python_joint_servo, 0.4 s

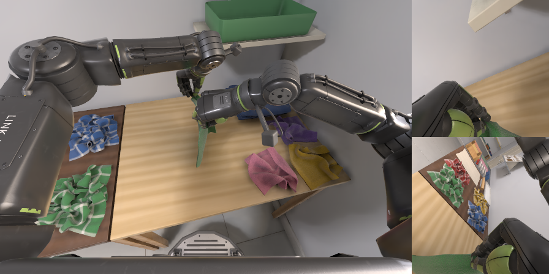R joints 76 40 -67 122 81 -56 -22, 413 -1 1051, 37 19 -91, -10 98 16, 0, tips 15 40 126, 20 51 126, 3 53 126, -13 48 122, -28 49 109. L joints 100 10 -98 78 63 -92 100, 590 38 1031, 3 2 -100, -85 -53 -3, 0, tips 11 -43 123, 23 -51 126, 3 -49 125, -13 -47 122, -27 -49 109. Torso joints 432. Base. Head 0 52. Camera 99 -1 1394, 61 0 -79, 0 -100 0
right.servo_j([1.319, 0.705, -1.175, 2.125, 1.419, -0.977, -0.389])
right.gripper.move(0.000)
right.move_thumb(0.015, 0.040, 0.126)
right.move_index(0.020, 0.051, 0.126)
right.move_middle(0.003, 0.053, 0.126)
right.move_ring(-0.013, 0.048, 0.122)
right.move_little(-0.028, 0.049, 0.109)
left.servo_j([1.747, 0.168, -1.718, 1.356, 1.094, -1.613, 1.738])
left.gripper.move(0.000)
left.move_thumb(0.011, -0.043, 0.123)
left.move_index(0.023, -0.051, 0.126)
left.move_middle(0.003, -0.049, 0.125)
left.move_ring(-0.013, -0.047, 0.122)
left.move_little(-0.027, -0.049, 0.109)
torso.move(0.432)
base.move(0.000, 0.000, 0.000)
head.move(-0.001, 0.905)

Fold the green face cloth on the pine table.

right.servo_j([1.318, 0.706, -1.173, 2.123, 1.427, -0.978, -0.390])
right.move_thumb(0.019, 0.074, 0.109)
right.move_index(0.019, 0.033, 0.117)
right.move_middle(0.005, 0.042, 0.121)
right.move_ring(-0.013, 0.047, 0.122)
right.move_little(-0.028, 0.050, 0.109)
left.servo_j([1.747, 0.167, -1.719, 1.354, 1.092, -1.612, 1.737])
left.move_thumb(0.019, -0.069, 0.109)
left.move_index(0.019, -0.034, 0.118)
left.move_middle(0.005, -0.041, 0.120)
left.move_ring(-0.013, -0.048, 0.122)
